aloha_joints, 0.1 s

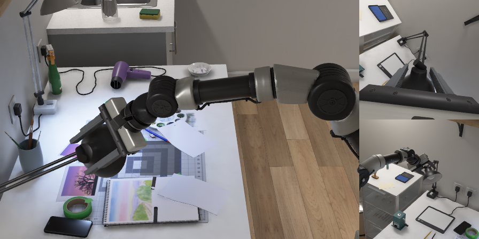R joints 10 29 5 71 -11 32 -46, 772 -107 1230, 73 -15 -67, 44 -65 63, 74. Torso joints 207. Camera 520 1030 2051, 1 -84 -54, -100 0 -2
[0.173, 0.504, 0.083, 1.240, -0.188, 0.564, -0.798, 0.58, 0.207]

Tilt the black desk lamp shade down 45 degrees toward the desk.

[0.173, 0.504, 0.083, 1.239, -0.188, 0.565, -0.799, 0.28, 0.207]
